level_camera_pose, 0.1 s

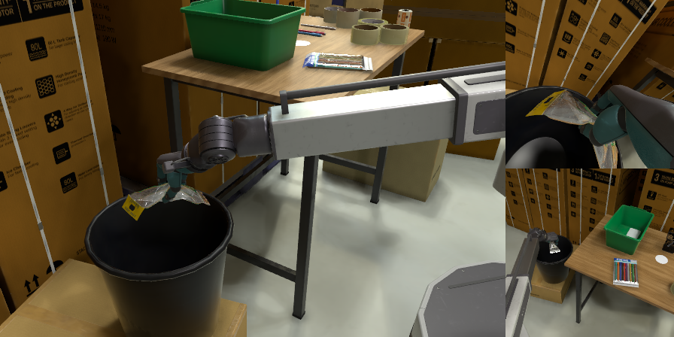R -186 539 810, -22 97 2, -60 -15 79, 0, tips 21 41 121, 21 55 121, 5 52 121, -12 54 118, -28 58 108. Camera 1123, 0 50 86, 100 -1 0
R453635453478597502440485579000t500500500i500500500m500500500r500500500l500500500

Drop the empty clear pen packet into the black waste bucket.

R451647451476597502437483575000t501504499i500496498r500501500
